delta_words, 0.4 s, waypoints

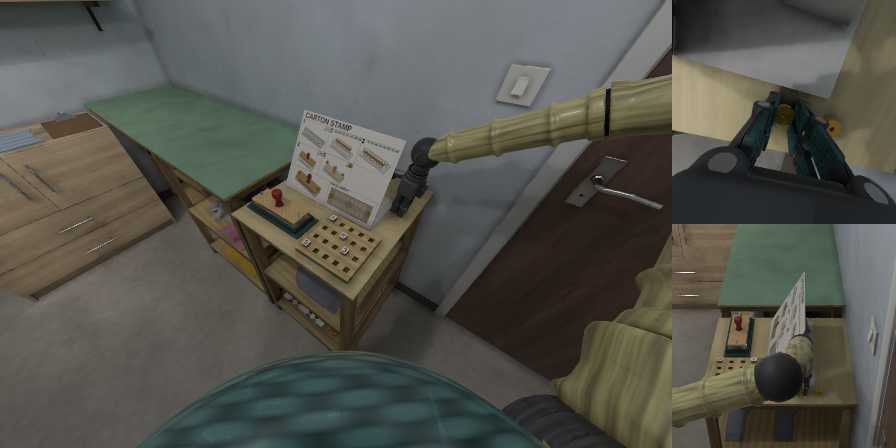R 230 541 610, -12 99 10, 64 0 77, 22. Head -5 46. Camera 567, 0 71 70, 100 0 0

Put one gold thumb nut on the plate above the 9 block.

R up 2 tipaway 0 close 10
